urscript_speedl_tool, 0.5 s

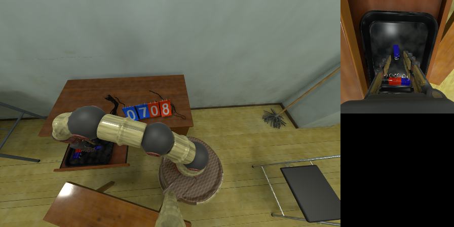R -582 869 220, 1 100 0, 15 0 -99, 41. Base. Camera 937, 1 86 51, 100 -1 0

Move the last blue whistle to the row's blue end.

speedl(in_tool([-0.001, -0.001, 0.059, 0.00, -0.01, -0.14]), a=5)
rq_move(226)
set_base([0.000, 0.000, 0.000])
